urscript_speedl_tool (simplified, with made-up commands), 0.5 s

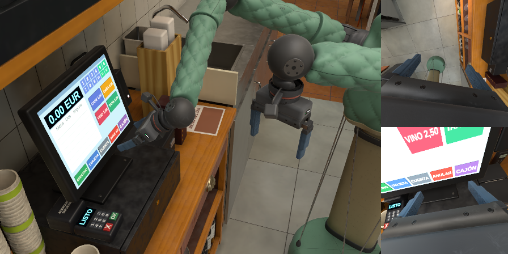R -194 752 948, -77 59 25, 31 0 95, 110. L 192 553 676, 0 100 0, -74 0 67, 110. Camera 1035, 0 60 80, 100 1 0

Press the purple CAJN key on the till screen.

right: speedl(in_tool([0.008, 0.001, 0.016, 0.00, 0.00, 0.00]), a=5)
right: rq_move(0)
left: speedl(in_tool([0.001, -0.001, 0.001, 0.00, 0.00, 0.00]), a=5)
left: rq_move(0)
